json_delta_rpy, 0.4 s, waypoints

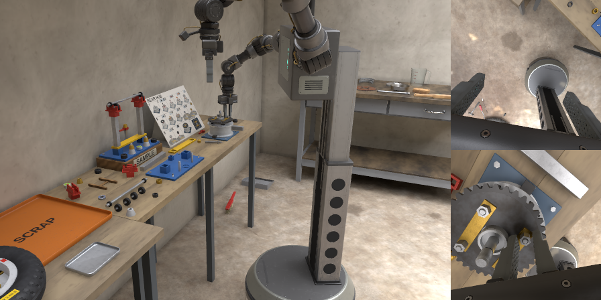R 355 -627 124, 0 0 -100, -91 -41 0, 20. L 448 374 540, 0 0 -100, 0 -100 0, 110. Base. Camera 434 1746 785, -3 -94 -35, -100 3 0

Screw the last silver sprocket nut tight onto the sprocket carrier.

{"right": {"position": {"x": 0.4, "y": -0.4, "z": -0.1}, "rotation": {"roll": 0.0, "pitch": 0.0, "yaw": 42.6}}, "left": {"position": {"x": 0.1, "y": 0.1, "z": -0.1}}, "base": {"forward": 0.1, "left": 0.0, "turn_left": 0.0}}
